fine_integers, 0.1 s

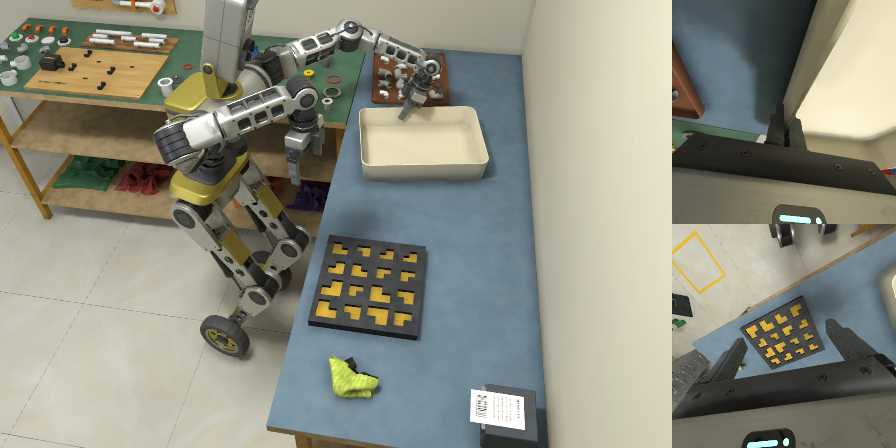R 392 -186 341, 0 0 -100, 0 100 0, 110. L 418 472 50, -35 -25 -90, 43 -90 8, 3. Base. Camera 924 -1141 1292, -29 62 -73, 91 41 -2
39209,-18620,34102,-17,31411,3,11000,41767,47210,4999,28380,6222,-6096,312,0,0,0

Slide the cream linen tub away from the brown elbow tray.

39230,-18624,34096,-17,31413,2,11000,42306,46573,4912,28298,7517,-6007,40,1,1,2
